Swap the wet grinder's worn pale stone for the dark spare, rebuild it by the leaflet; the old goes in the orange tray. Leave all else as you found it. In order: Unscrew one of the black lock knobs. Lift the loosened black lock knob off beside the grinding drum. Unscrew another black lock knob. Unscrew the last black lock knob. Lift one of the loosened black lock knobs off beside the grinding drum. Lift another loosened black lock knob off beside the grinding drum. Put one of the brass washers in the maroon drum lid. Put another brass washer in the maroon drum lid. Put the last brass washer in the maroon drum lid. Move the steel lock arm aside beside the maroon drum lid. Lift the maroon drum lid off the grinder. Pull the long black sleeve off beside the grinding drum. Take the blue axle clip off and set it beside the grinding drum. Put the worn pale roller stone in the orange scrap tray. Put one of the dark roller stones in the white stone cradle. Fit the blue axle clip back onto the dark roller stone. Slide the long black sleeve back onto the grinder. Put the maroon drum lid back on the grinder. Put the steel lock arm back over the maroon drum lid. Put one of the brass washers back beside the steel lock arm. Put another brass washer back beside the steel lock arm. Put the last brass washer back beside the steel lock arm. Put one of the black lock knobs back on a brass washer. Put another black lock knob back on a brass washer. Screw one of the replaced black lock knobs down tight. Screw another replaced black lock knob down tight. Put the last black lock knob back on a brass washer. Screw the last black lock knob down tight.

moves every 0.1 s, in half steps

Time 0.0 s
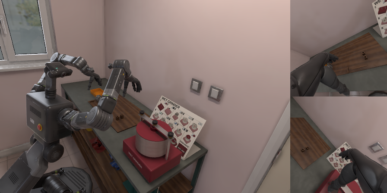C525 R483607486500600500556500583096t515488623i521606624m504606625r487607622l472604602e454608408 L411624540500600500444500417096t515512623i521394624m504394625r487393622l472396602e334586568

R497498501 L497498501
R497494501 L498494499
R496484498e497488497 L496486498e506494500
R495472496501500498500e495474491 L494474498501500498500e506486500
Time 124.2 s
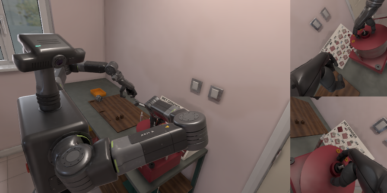C525 R524639445500600500540500592064t515507625i524586625m507586625r490541566l479539559e540572350 L479619490500600500401500485016t517475607i517431608m506456574r490460566l478461559e377574491

hold
Rt500503500i500497500m500497500
Rt500505500i500495500m500495500
hold
Rt500504500i500495500m500495500
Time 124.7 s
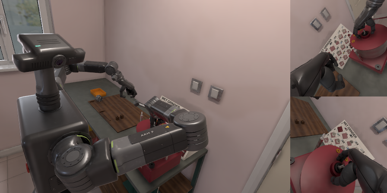C525 R524640445500600500540500592057t515510625i524583625m507583625r490541566l479539559e540572350 L479619490500600500401500485016t517475607i517431608m506456574r490460566l478461559e377574491

Rt500504500i500495500m500495500
Rt500504500i500495500m500495500
Rt500504500i500495500m500495500
Rt500504500i500495500m500495500
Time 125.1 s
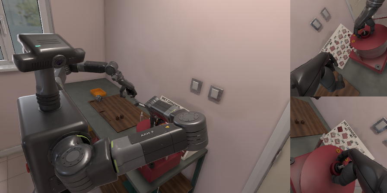C525 R524640445500600500540500592047t515515625i524576625m507577625r490541566l479539559e540572350 L479619490500600500401500485016t517475607i517431608m506456574r490460566l478461559e377574491

Rt500499500i500495500m500495500
Rt500501500i500499500m500499500
Rt500512498i499495499m499495498r500500499l500500499
Rt501525495i499491498m499491497r500500497l500500497
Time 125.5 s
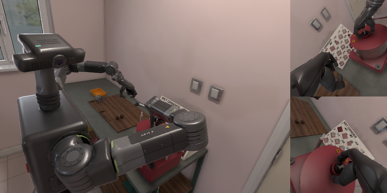C525 R524640445500600500540500592043t515515624i524573625m506574625r490541565l479539559e540572350 L479619490500600500401500485016t517475607i517431608m506456574r490460566l478461559e377574491

Rt502531493i498487497m499487496
Rm500487496r500500497
Rt502530493i498485497m500485496r500500497l501501498
Rl501501498
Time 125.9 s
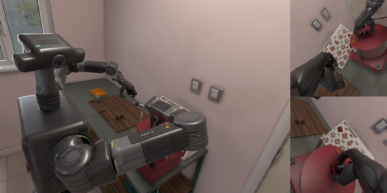C525 R524640445500600500540500592041t515517624i524573625m506574625r490541561l479540556e540572350 L479619490500600500401500485016t517475607i517431608m506456574r490460566l478461559e377574491

Rr500500497l501501498
Rt502530492m500485495l500500498
Rr500501497l500500498 Lt500502504i499497506
Lt501512513i498485515
Rr500501498l500501498 Lt500525517i498472516
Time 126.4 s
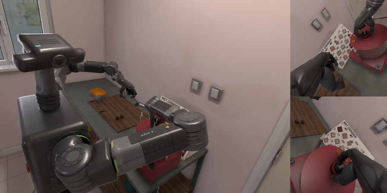C525 R524640445500600500540500592041t515517624i524573626m506574625r490541558l479540553e540572350 L479619490500600500401500485022t517478612i516426615m506456574r490460566l478461559e377574491

Lt499533512i500469509
Rr500501498
Lt498513499i501491499
Lt499505499
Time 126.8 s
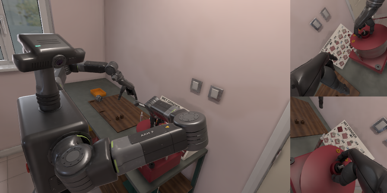C525 R524640445500600500540500592041t515517624i524573626m506574625r490542556l478541551e540572350 L479619490500600500401500485070t516510624i516395624m506456574r490460566l478461559e377574491

hold
R499496497
R499486497
R499472497
R499450497
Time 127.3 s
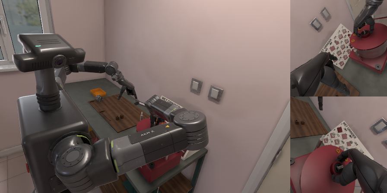C525 R524638445500600500540500592041t515517624i524573626m506574625r490542556l478541551e540571349 L479619490500600500401500485072t515512623i516394624m506456574r490460566l478461559e377574491

R500432496e492466493
R500418496e489458491
R502416490e490462487
R513428469500504500500e497468466
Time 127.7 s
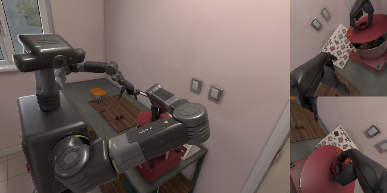C525 R524623445500600500540500592041t515517624i524573626m506574625r490542556l478541551e538563346 L479619490500600500401500485072t515512623i516394624m506456574r490460566l478461559e377574491

R528446442500510500500e504474443 L502496494t500496501i500502501
R540472419500516500500e510488424 L517498479t500490502i500508502
R545492406500518500500e511502414 L536498461502502501500t500486501i500511501
R547502400500518500500e509510409 L553498444502504501500t499488501i499512501e558472502
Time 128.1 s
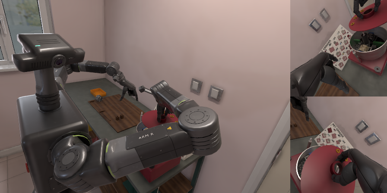C525 R532614429500600500549500587041t515517624i524573626m506574625r490542556l478541551e540560330 L483619486500600500401500485060t515505624i516402626m506456574r490460566l478461559e382572492

R547502400500518500500e504512406 L564498433i499511500e572466499
R547500402500518500500e499514409 L567498430500504500500t500497499i500512500e578468495
R546500404498516499500e494518409 L567498430t500498498i500511500e581474492
R544500403498516499500e490522409 L567498430501504498500t500493499i500511500e583476488
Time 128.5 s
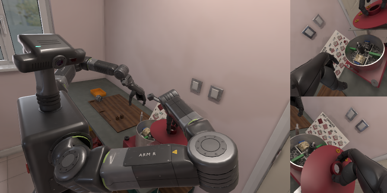C525 R541615410500600500559499580041t515517624i524573626m506574625r490542556l478541551e540564309 L496619474499600500401499488046t515496625i515415626m506456574r490460566l478461559e398565491

R544500403500518500500e483526409 L566500430501506498500t500490500i500505500e585478483
R544502403500518500500 L565498431t500489500i500504500e584482478
R543500405498518499500 L565500431500504500500t500499500i500504500e584486474
R546500404497518501500 L565504431500504500500t501496500i501509499m500500497r500500497l500499498e583490471
